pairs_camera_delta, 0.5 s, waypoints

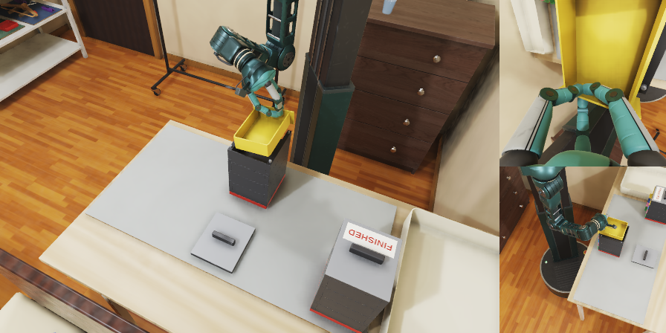R 80 -156 976, 52 75 41, -41 -21 89, 0, tips 0 -6 151, 5 3 151, -10 6 152. Base. Camera 900, 1 -66 -76

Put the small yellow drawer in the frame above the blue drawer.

position x=-3 y=+7 z=+10 rotation rx=+0.0 ry=-0.7 rz=+0.7 grip=+22 thumb thumb_x=+0 thumb_y=+20 thumb_z=-13 index index_x=-26 index_y=-15 index_z=-23 middle middle_x=+28 middle_y=-16 middle_z=-22 | base forward=+0 left=+0 turn_left=+0.0
